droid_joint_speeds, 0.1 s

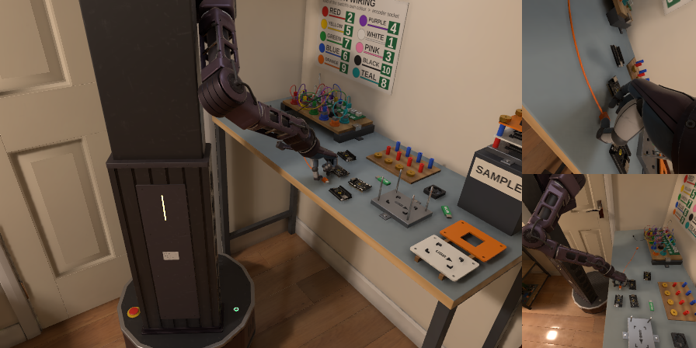R joints -65 -1 45 105 11 -24 20, -65 -468 807, -26 -22 -94, 64 -77 0, 12, tips 14 22 90, 14 56 91, 6 37 59, -9 34 52, -19 34 46. Torso joints 767. Base. Camera -1058 -228 1446, 85 -4 -53, -4 -100 1

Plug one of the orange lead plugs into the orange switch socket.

[-0.01, 0.22, 0.12, 0.35, 0.11, -0.51, 0.09, 0.86, 0.000, 0.000, 0.000, 0.000, 0.000, 0.000, 0.000, 0.000, 0.000, 0.001, 0.002, 0.012, 0.000, 0.000, 0.000, 0.000, 0.000, 0.000, 0.00]
